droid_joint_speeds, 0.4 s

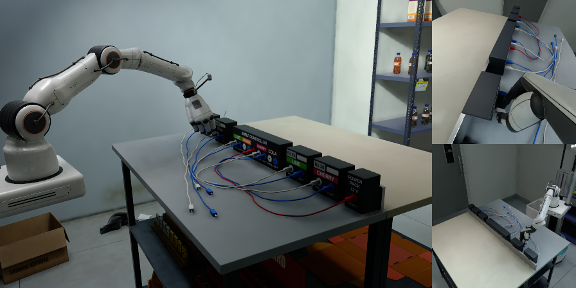R joints -15 57 52 -51 82 120, 847 106 50, 44 17 -88, -29 -90 -32, 1, tips 20 52 176, 22 84 178, 9 64 89, -14 61 80, -31 59 73. Torso joints 527. Base. Camera -145 -1286 492, 56 78 -28, 80 -60 -4

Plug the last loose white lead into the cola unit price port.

[-0.02, -0.18, 0.34, 0.05, -0.23, 0.05, 0.98, 0.001, -0.006, 0.001, 0.000, 0.000, 0.000, 0.000, 0.000, 0.000, 0.000, 0.000, 0.000, 0.000, 0.000, 0.000, 0.000, 0.000, 0.000, 0.000]
